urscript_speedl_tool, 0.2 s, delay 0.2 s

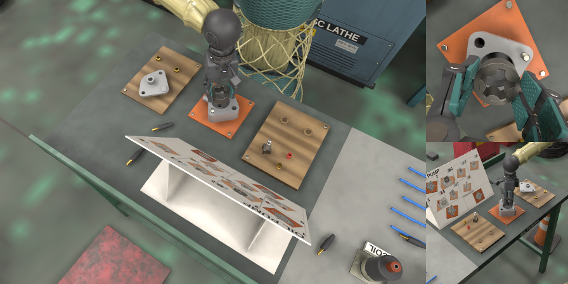R 23 723 533, 0 100 0, -98 0 -18, 54. Camera 824, 0 89 45, 100 0 0

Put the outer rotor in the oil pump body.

speedl(in_tool([0.002, -0.002, 0.018, -0.01, 0.02, -0.02]), a=5)
rq_move(154)
